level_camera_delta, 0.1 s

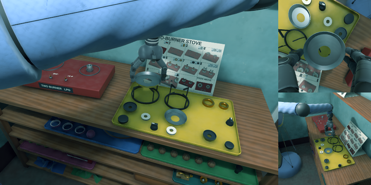R 68 512 784, -1 100 0, -100 -1 -7, 129, tips 0 -78 177, 15 74 178, -15 74 178. Base. Camera 677, 3 61 79, 100 -5 0

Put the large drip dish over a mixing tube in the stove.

R443496522500501500485t500506501i500494501m500494501 B500500500
